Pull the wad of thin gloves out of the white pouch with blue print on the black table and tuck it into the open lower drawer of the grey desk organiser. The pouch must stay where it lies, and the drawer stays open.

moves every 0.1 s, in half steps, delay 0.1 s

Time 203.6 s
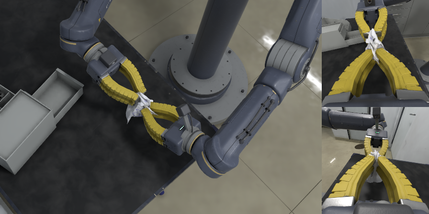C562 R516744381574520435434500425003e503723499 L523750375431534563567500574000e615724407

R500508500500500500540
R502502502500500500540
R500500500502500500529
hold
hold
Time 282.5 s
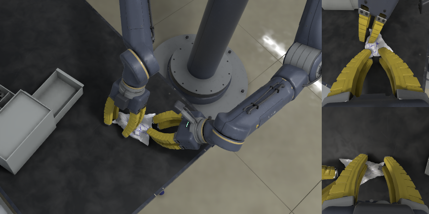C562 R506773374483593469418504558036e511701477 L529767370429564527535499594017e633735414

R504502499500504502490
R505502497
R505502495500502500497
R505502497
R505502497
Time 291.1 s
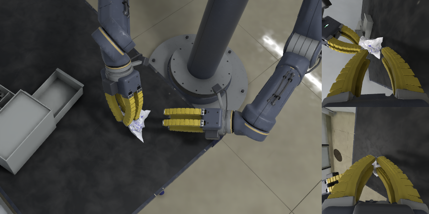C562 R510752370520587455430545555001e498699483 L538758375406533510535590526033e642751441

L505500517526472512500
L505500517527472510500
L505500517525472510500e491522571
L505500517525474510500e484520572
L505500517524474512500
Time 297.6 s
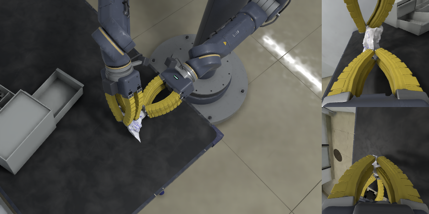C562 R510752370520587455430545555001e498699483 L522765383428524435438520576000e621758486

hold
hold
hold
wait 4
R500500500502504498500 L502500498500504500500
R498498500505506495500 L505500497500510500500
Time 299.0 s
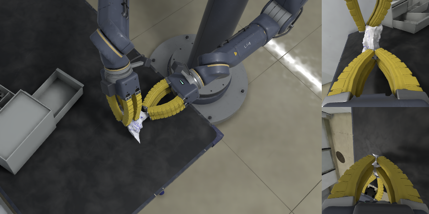C562 R510752370523589459440546566001e500697480 L524764381419525447451520585000e633759473

R502498502510514489500 L511498492500522500500e556492428
R502498502510516487500 L511498492500524500500e564486417
R502498502510516485500 L511498492500526500500
R502498502508516485500 L511498492500526500500
R503498505508514487500 L511498492500524500500
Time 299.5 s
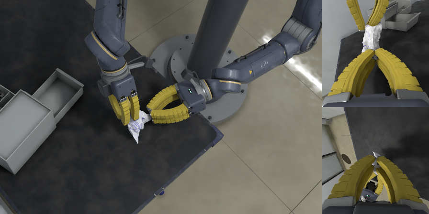C562 R510751370527589464455545577001e502694477 L527764379410524464469520593000e649755452

R503498505508514487500 L511500492500522500500
R504498503506514487500 L511498494500522500500
R503498505504512486500 L509500493500522500500
R503498507504512488500 L509498493500520500500
R503498505504510488500 L509500493500516500500e526458435
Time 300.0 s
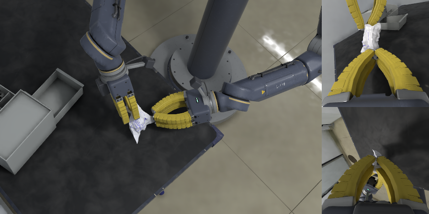C562 R511751371533587465471545584001e502695478 L529764377405524483488520597000e661743429

R504496503504508490500 L509500495500514500500e517468456
Le506484477
hold
L500498502
hold
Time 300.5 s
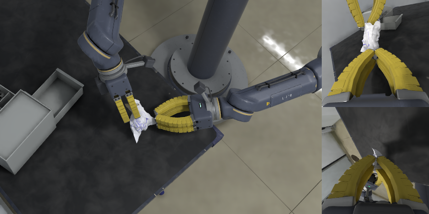C562 R511750372535587465474545585001e502695478 L530764377404524487492520598000e664739423

hold
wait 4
R496496499
R492492499
R488488498
R490490498
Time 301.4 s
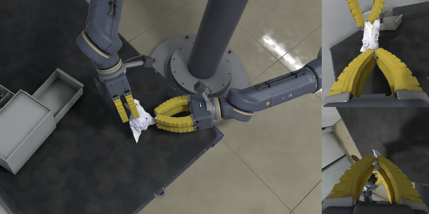C562 R510749371535587465474545585001e501694478 L530763377404524487492520598000e664739423

R494492499
R498496500
R498498500
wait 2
R496496499
R494492499
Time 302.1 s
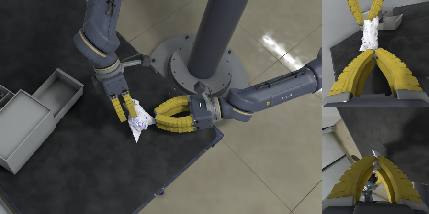C562 R509748371535587465474545585001e501693477 L530763377404524487492521598000e664739423

R492490499
R492490499
hold
hold
hold
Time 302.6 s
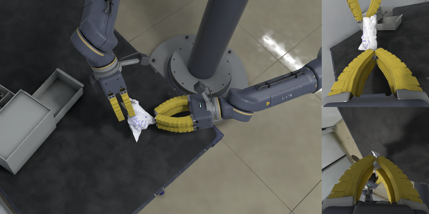C562 R508747371535587465474545585001e501692477 L530763377404524487492521598000e664739423

R496496499
R492492499
R490490498
R492490499
R494494499
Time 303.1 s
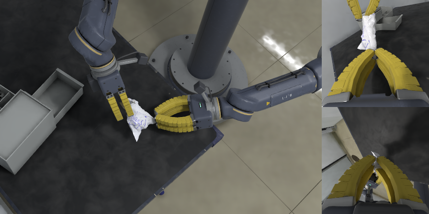C562 R506745371535587465474545585001e501691476 L530763377404524487492521598000e663739423

hold
hold
hold
R496494501
R494492501
R492492499
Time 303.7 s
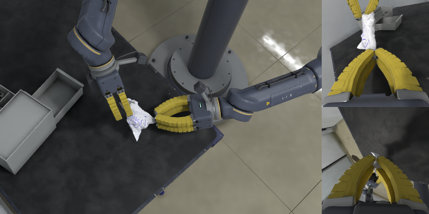C562 R506745371535587465474545585001e500690476 L530763377404524487492521598000e663739423

R492492499
hold
hold
hold
hold
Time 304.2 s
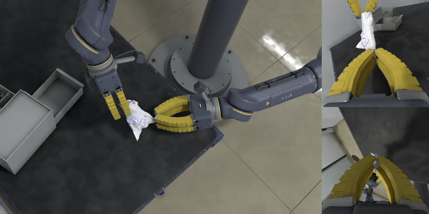C562 R505744371535587465474545585001e500689476 L530763377404524487492521598000e663739423

hold
hold
R494494499
R490490498
hold
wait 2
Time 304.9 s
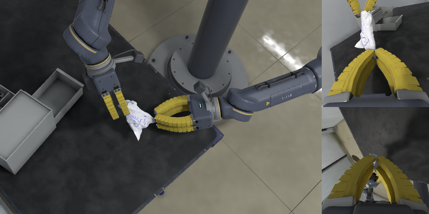C562 R504743370535587465474545585001e500688476 L530763377404524487492521598000e663739423

R494492501
R490488500
R490488498
hold
hold
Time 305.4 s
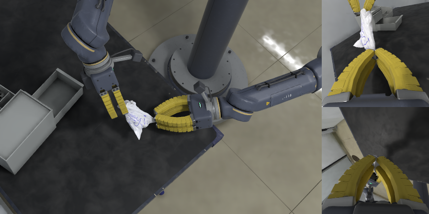C562 R503742370535587465474545585001e500687475 L530763377404524487492521598000e663739423

hold
hold
hold
hold
hold
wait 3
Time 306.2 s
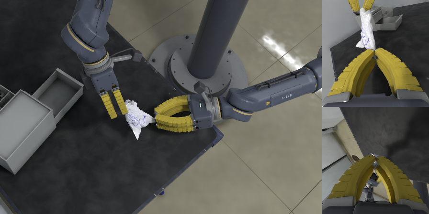C562 R503742370535587465474545585001e500687475 L530763377404524487492521598000e663739423

hold
hold
R494494501
R492490501
R492492499
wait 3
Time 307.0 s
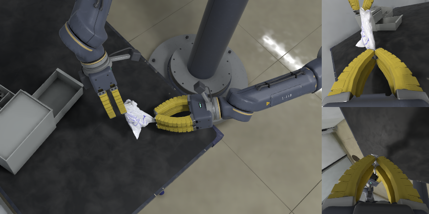C562 R502741370535587465474545585001e500686475 L530763377404524487492521598000e663739423

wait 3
R496494499
R492492499
R492490499
R492488499
hold
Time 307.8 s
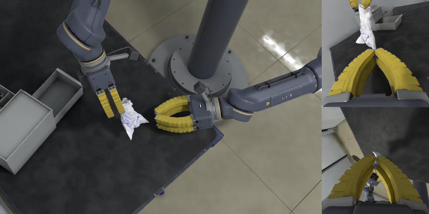C562 R501739370535587465474545585001e500685475 L530764377404524487492520598000e664739423

hold
hold
hold
hold
hold
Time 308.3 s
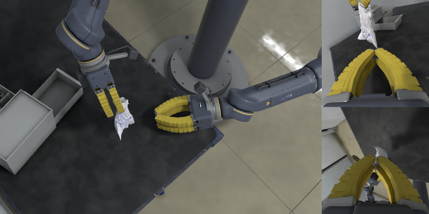C562 R501739370535587465474545585002e500685475 L530764377404524487492520598000e664739423

hold
hold
hold
hold
hold
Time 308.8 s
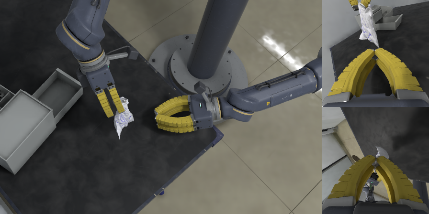C562 R501739370535587465474545585002e500685475 L530763377404524487492520598000e664739423

hold
hold
hold
hold
hold
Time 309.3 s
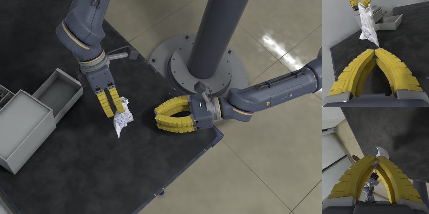C562 R501739370535587465474545585002e500685475 L530763377404524487492520598000e664739423

hold
hold
hold
hold
L484498501512490504540
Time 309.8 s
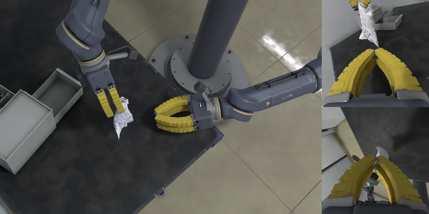C562 R501739370535587465474545585002e500685475 L530764377404524487492520598000e664739423

L467496505521482507500
L454494509527478508500
L456494507527476508500
L459492506527474508500
L461496504527476508500e415554602
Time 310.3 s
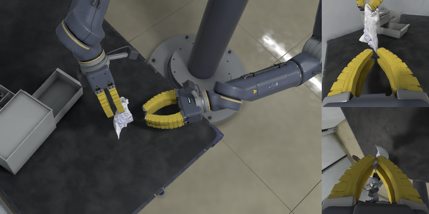C562 R501739370535587465474545585002e500685474 L520762378406522475474498596020e651748436

L468500499517484505500e428534574
L472506496e450516537
L477506492
L477506492
L475506492
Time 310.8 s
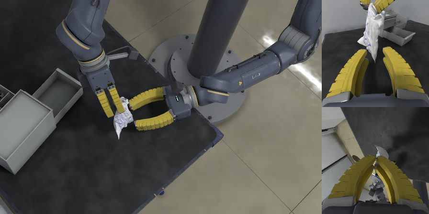C562 R501739370535587465474545585002e500685475 L512763377407522470467490594041e639752444

L477504492
L487504494
hold
hold
L500500500
L500500500500500500460
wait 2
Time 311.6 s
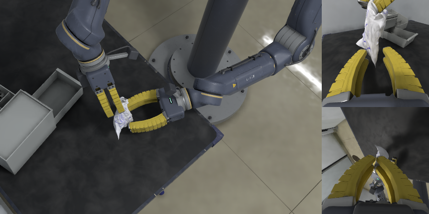C562 R501739370535587465474545585002e500685475 L510763376407522470467490594041e636752443

hold
hold
hold
hold
hold
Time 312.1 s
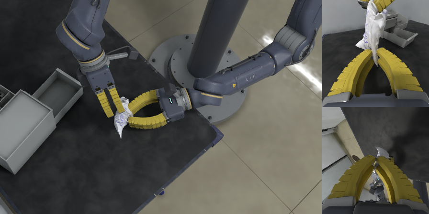C562 R501739370535587465474545585002e500685475 L510763376407522470467490594005e636752443

hold
hold
hold
L500500500500500500522
hold
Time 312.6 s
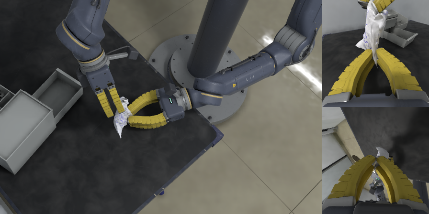C562 R501739370535587465474545585002e500685475 L510763376407522470467490594004e636752443

hold
hold
hold
hold
hold
hold
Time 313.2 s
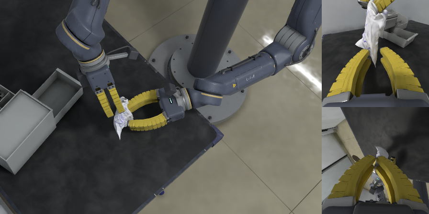C562 R501739370535587465474545585002e500685475 L510763376407522470467490594027e636752443

hold
hold
hold
R498494500
R496486499
R496480497
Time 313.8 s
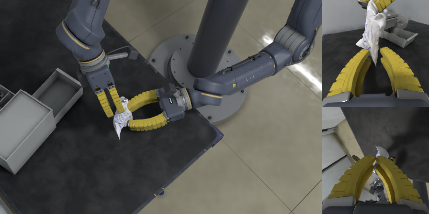C562 R500738370535587465474545585002e499684474 L510763376407522470467490594027e636752443

R496482497
R498488498
hold
R500498498
hold
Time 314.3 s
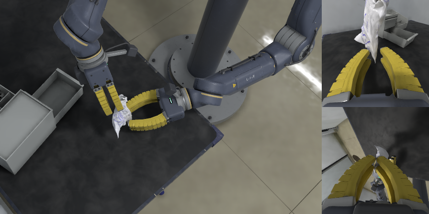C562 R500735369535587465474545585002e499683474 L510763376407522470467490594027e636752443

hold
L500500500500500500473
hold
hold
hold
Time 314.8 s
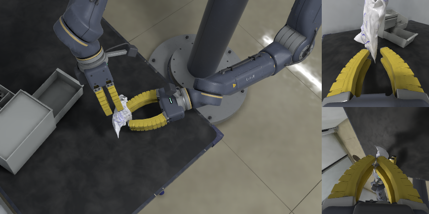C562 R500735369535587465474545585002e499682474 L510763376407522470467490594027e636752443

hold
hold
hold
hold
hold
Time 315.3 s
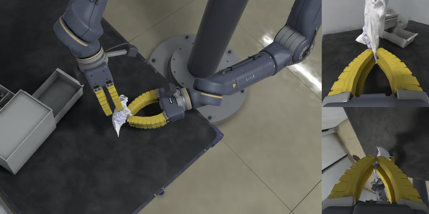C562 R500735369535587465474545585002e499682474 L510763376407522470467490594001e636752443

hold
R500494502
R498486502
R496484501
R498482500
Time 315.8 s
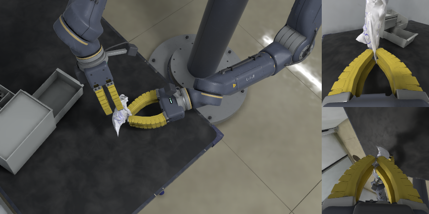C562 R499734369535587465474545585001e499682474 L510763376407522470467490594001e636752443

R498482500
R496480499
hold
R498490500
hold
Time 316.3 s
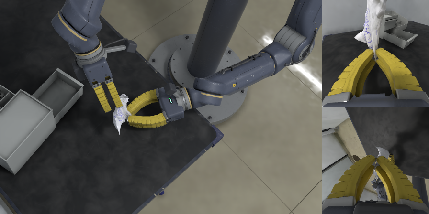C562 R499731369535587465474545585001e498681474 L510762376407521470467490594001e636752442

hold
L502508502
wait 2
R498490500
R496484499
hold
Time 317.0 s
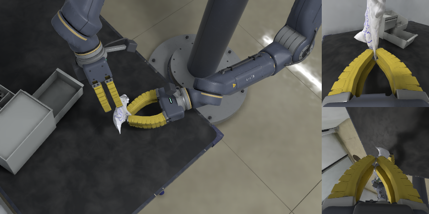C562 R499730369535587465474545585001e498680474 L510762376407521470467490594001e636752442

R498490502
hold
hold
hold
hold
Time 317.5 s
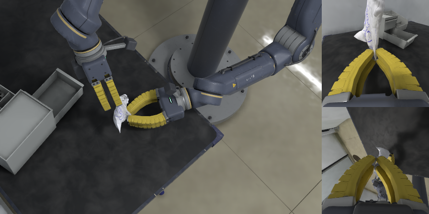C562 R499729370535587465474545585001e497680474 L510762376407521470467490594001e636752442

hold
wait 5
R498490500
R498484500
R498484500
hold
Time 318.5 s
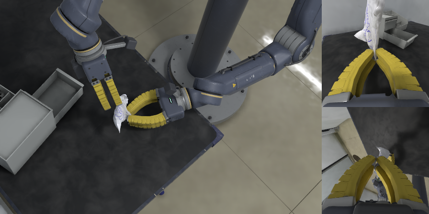C562 R499728370535587465474545585001e497680474 L510762376407521470467490594001e636752442

hold
hold
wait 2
R496488501
R496482501
hold
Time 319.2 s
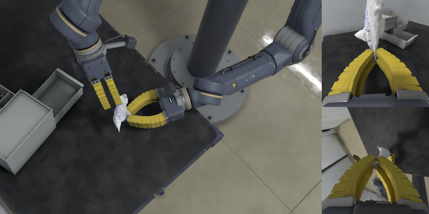C562 R498727370535587465474545585000e497679474 L510762376407521470467490594001e636752442

R498488500
hold
hold
R500504500500500500526
hold
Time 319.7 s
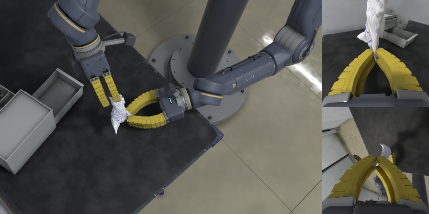C562 R498725369535587464474546585000e496679474 L510764376407522470467490594001e636752443

hold
hold
hold
hold
hold
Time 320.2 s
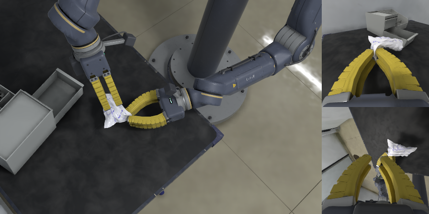C562 R498725370535587464474546585027e496679475 L510764376407522470467490594001e636752443

hold
hold
hold
hold
hold
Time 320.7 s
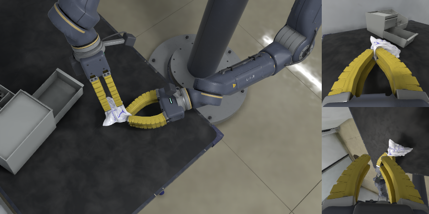C562 R498725370535587464474546585027e496679475 L510763376407522470467490594001e636752443

hold
hold
hold
hold
hold
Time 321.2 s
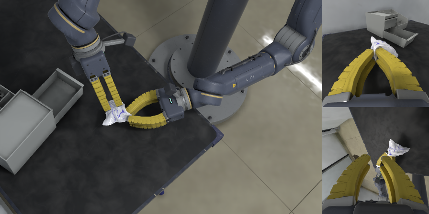C562 R498725370535587464474546585027e496679475 L510763376407522470467490594001e636752443

hold
hold
hold
hold
hold
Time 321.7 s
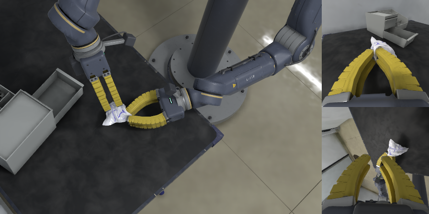C562 R498725370535587464474546585027e496679475 L510763376407522470467490594001e636752443

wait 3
R500504514500510488508
R499508530499518478500
R495514542498524473500e447562565
R498512540496522473500 L500498500
R498510540496522471500 L506488499500496500500
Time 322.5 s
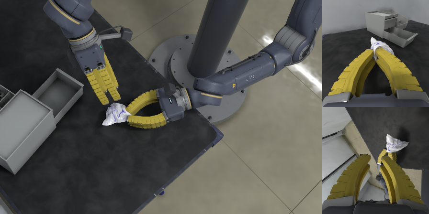C562 R498727377544579457497549587036e487690486 L510763376407522470467490594001e636752443

R498510540499522469500 L511476498500494500500e484514538
R498510538498522471500 L513470496500492500500e471516552
R498512538498522471500 L513470494500492500500e467514556
R496512538496522471500 L517474495500492500500e467512554
R496510538496522471500 L522474491500490500500e467510554
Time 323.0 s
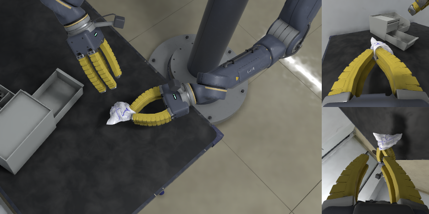C562 R497730387552565445527548583036e481704502 L514756375409522464461490592001e630755454

R498510538498522473500 L526478490500490500500e470508550
R498510538498522473500 L526478492500490500500e475506541
R498512538496522473500 L526478492500490502500e474504538
R498514536496522471500 L524476490500490502500e465502541
R510524526496524471500 L524478490500490500500e459500542
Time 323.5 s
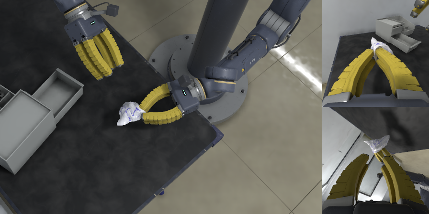C562 R496733397554551433554540574036e480717518 L521750372413522457454490588001e623757465

R524532514497524469500 L524476490500490500500e459498540
R533540509497524469500 L526478492500492500500e469498531
R531540507497526469500 L524480492500492500500e483498520
R531542507497526469500 L515486494
R531542507497526467500
